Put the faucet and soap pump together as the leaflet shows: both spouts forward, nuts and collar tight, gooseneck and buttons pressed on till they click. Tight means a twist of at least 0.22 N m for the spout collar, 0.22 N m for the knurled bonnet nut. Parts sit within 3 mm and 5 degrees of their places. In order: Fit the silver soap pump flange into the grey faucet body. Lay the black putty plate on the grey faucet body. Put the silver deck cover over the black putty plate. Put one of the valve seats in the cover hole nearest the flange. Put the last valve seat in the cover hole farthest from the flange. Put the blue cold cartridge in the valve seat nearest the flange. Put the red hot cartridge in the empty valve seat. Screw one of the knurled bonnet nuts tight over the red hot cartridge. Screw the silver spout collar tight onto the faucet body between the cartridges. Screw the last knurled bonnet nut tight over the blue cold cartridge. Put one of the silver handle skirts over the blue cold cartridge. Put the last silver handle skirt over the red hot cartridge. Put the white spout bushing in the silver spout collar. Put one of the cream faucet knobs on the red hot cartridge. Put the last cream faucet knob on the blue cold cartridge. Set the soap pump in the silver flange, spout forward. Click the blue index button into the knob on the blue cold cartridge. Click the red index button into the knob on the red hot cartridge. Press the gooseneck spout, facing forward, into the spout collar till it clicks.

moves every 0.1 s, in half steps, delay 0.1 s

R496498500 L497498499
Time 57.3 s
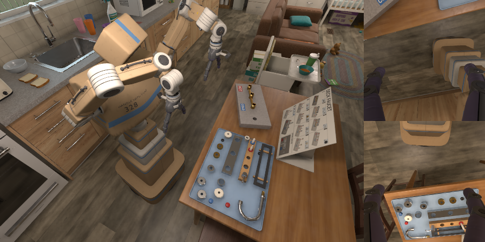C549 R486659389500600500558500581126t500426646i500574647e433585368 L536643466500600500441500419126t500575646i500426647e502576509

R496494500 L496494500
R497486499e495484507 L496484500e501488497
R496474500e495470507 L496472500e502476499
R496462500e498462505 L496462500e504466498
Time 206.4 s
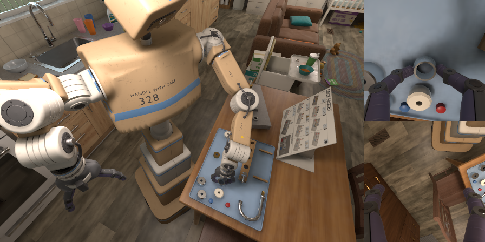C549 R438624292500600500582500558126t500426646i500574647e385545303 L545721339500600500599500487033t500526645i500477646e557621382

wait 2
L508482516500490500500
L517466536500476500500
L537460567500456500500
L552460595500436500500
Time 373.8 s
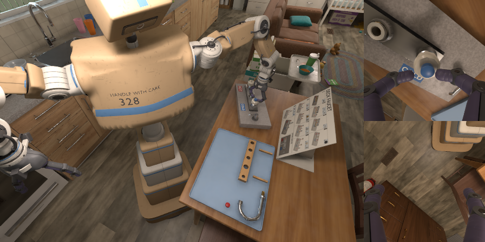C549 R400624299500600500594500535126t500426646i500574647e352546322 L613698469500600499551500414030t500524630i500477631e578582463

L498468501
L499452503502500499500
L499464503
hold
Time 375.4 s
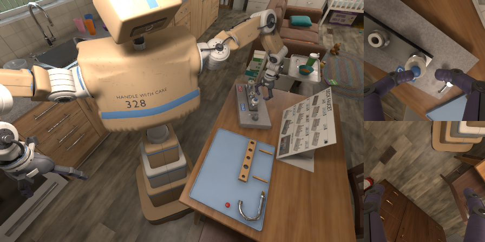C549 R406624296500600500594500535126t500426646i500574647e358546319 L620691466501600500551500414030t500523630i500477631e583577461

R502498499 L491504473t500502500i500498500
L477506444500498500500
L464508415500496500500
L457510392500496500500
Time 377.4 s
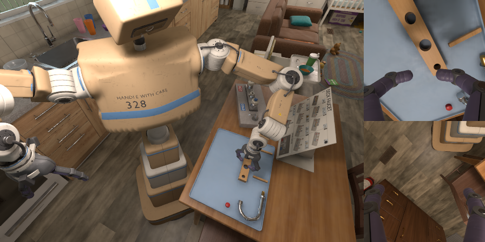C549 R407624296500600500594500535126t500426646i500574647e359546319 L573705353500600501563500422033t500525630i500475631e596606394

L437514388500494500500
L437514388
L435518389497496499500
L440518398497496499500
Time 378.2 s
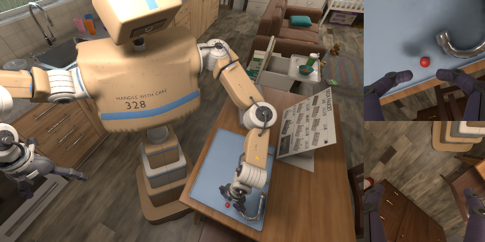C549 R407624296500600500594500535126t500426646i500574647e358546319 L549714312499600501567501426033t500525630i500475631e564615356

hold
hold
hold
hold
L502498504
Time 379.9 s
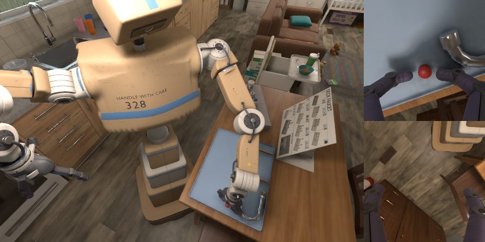C549 R407624296500600500594500535126t500426646i500574647e358546319 L549725312500600500567500426033t500525630i500475631e556622355

hold
Lt500494500i500505500
hold
Li500505500
Lt500497500i500505500
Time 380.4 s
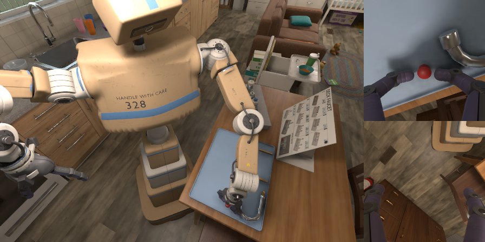C549 R407624296500600500594500535126t500426646i500574647e358546319 L549725312500600500567500426026t500521630i500478631e555622355

Li500505500
Lt500498500i500505500
Lt500497500i500505500
Lt500497500i500505500
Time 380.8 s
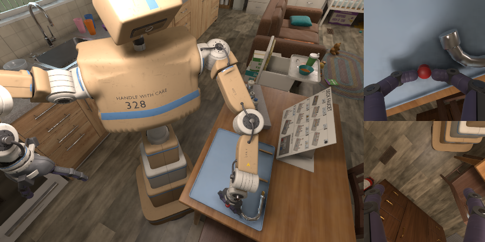C549 R407624296500600500594500535126t500426646i500574647e358546319 L549725312500600500567500426018t500518630i500484631e555622355

Lt500501500i500501500
Lt500497497i500507496
Lt500492495i500514492
Lt500488493i500518489
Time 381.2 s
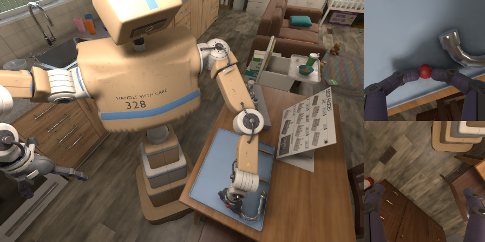C549 R407624296500600500594500535126t500426646i500574647e358546319 L549725312500600500567500426016t500518630i500486631e555622355

hold
Lt500487493i500519489
hold
hold
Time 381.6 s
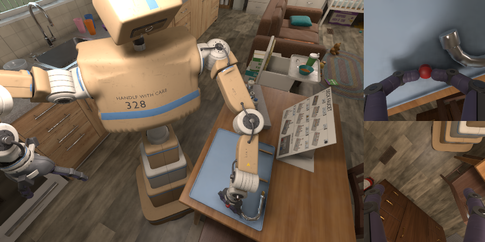C549 R407624296500600500594500535126t500426646i500574647e358546319 L549725312500600500567500426015t500518630i500486631e555622355

L500460504
L500428504
L502448504
L502480504
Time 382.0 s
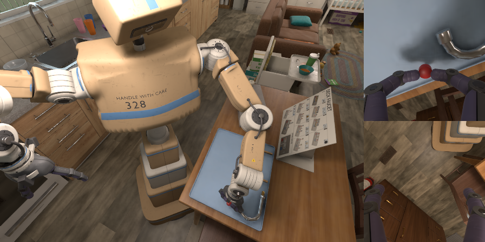C549 R407624296500600500594500535126t500426646i500574647e358546319 L549716312501600499567499426015t500518631i500486631e561618356

hold
hold
B500501501
B496507510
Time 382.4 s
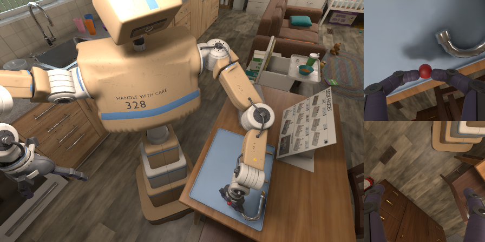C549 R407624296500600500594500535126t500426646i500574647e358546319 L549715312500600500567500426015t500518631i500486631e562616356

B490518526
B483530542
B479538553
B477541558
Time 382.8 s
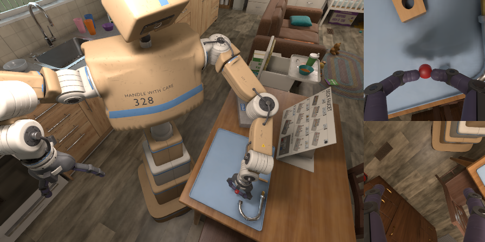C549 R423624299500600500590500543126t500426646i500574647e370545319 L564715329501600500574500433015t500518631i500486631e571616370

B477540556
B481533547
B486524534
B494511515
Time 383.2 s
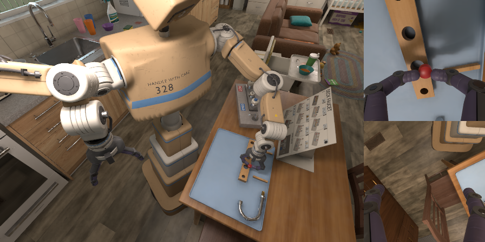C549 R451624310499600500582501557126t500426646i500574647e395546320 L585715361500600500583500445015t500518631i500486631e585616403

hold
hold
hold
hold
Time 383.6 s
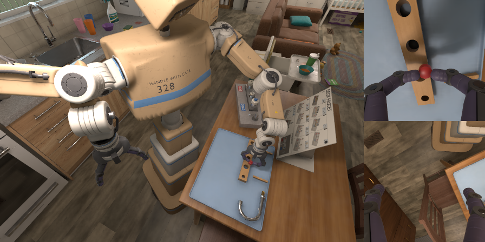C549 R452625310500600500581500558126t500426646i500574647e400546320 L585715363500600500584500446015t500518631i500486631e586616409

hold
hold
hold
L504476522
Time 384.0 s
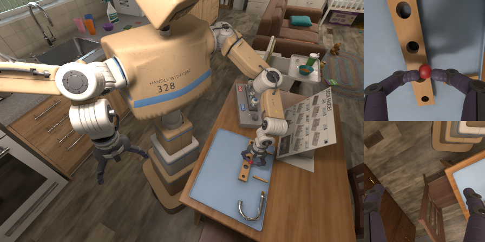C549 R452624310500600500581500558126t500426646i500574647e399546321 L586715363500600500584500446015t500518631i500486631e587616409

L509458551500502500500
L518452587500504500500
L523454616500506500500
L526460627501506502500
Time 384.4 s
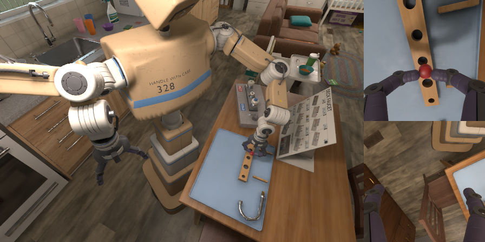C549 R452624310500600500581500558126t500426646i500574647e399546321 L588707376501600500583499444015t500518631i500486631e597613420

L529464633501506502500
L527470634501506502500
L525472635501506502500
L526474636503508501500
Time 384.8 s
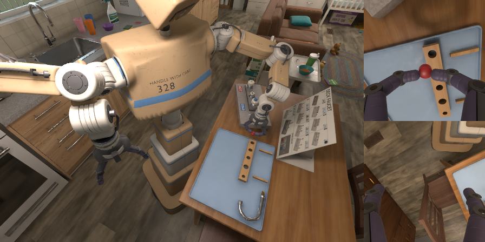C549 R452624310500600500581500558126t500426646i500574647e399546321 L594700404501600499581499441015t500518631i500486631e608608447

L526476636503508501500
L526478632501506502500
L525480635501506502500
L525482630501506502500
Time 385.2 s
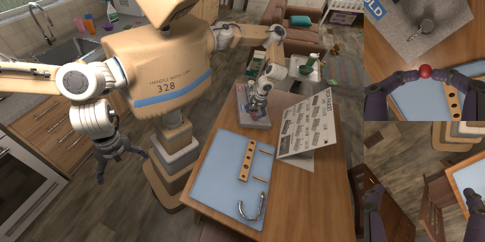C549 R452624311500600500581500558126t500426646i500574647e400546320 L600695434501600499577499437015t500518631i500486631e608599477

L526482632501506502500
L524482633500506500500
L523484631500506500500e437454581
L525486635502506499500e436462569
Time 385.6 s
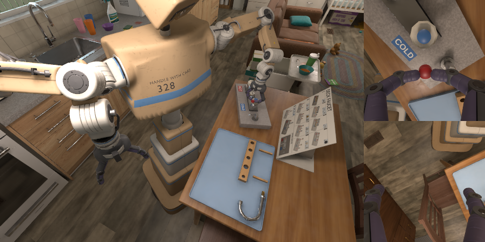C549 R453624311500600500581500558126t500426646i500574647e400546320 L606692463500600500574500433015t500517631i500486631e597588500

L525488630500508500500
L526490632500508500500
L527492634500506500500
L524498628502506499500
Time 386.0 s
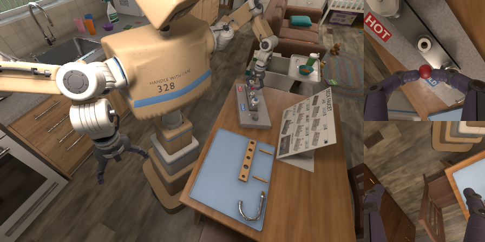C549 R452624311500600500581500558126t500426646i500574647e400546321 L612690492499600500571500429015t500517631i500486631e584579513

L522502625501506497500
L517510594499506498500e499508503
L511516564e506518499
L504512531502502499500e504516500
